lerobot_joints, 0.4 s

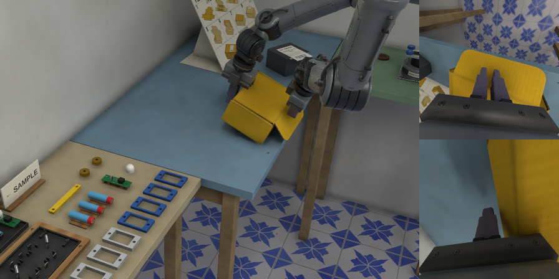R joints 33 14 -50 49 -34 -44 -22, 555 -156 63, 26 2 -97, -96 -8 -26, 0. L joints 9 -5 -62 65 3 -47 63, 345 -177 76, 31 -35 -88, 3 93 -36, 13. Torso joints 725. Base. Camera -173 1222 913, 42 -73 -54, -85 -52 4
{"right_j1.pos": 32.9, "right_j2.pos": 14.1, "right_j3.pos": -50.0, "right_j4.pos": 48.9, "right_j5.pos": -33.6, "right_j6.pos": -44.2, "right_j7.pos": -21.7, "right_grip.pos": 0, "left_j1.pos": 8.9, "left_j2.pos": -5.4, "left_j3.pos": -61.9, "left_j4.pos": 65.1, "left_j5.pos": 2.6, "left_j6.pos": -46.8, "left_j7.pos": 62.7, "left_grip.pos": 14, "t1.pos": 724.5, "forward.pos": 0.0, "left.pos": 0.0, "turn_left.pos": 0.0}

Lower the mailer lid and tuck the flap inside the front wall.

{"right_j1.pos": 32.9, "right_j2.pos": 14.2, "right_j3.pos": -50.0, "right_j4.pos": 49.0, "right_j5.pos": -33.7, "right_j6.pos": -44.2, "right_j7.pos": -21.7, "right_grip.pos": 0, "left_j1.pos": 8.9, "left_j2.pos": -7.1, "left_j3.pos": -56.9, "left_j4.pos": 62.0, "left_j5.pos": -5.4, "left_j6.pos": -47.8, "left_j7.pos": 65.2, "left_grip.pos": 15, "t1.pos": 724.2, "forward.pos": 0.0, "left.pos": 0.0, "turn_left.pos": 0.0}
